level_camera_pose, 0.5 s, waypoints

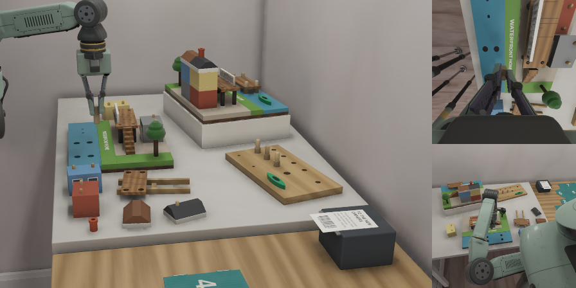R -304 514 1611, 0 100 0, 98 0 20, 9. Base. Camera 645, 1 36 93, 100 -2 0
R424628653500600500598500520009 B500500500

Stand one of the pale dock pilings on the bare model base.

R417642660500600500598500521007
